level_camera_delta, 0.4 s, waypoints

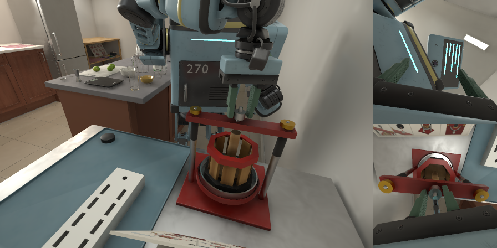R 131 184 380, 0 100 0, -100 0 -5, 35. L 225 102 719, -59 -79 14, 63 -56 -54, 110. Base. Camera 1337, 2 50 87, 100 -3 0

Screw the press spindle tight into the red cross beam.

R499501500500400501500 L501501499500500500500 B500500500
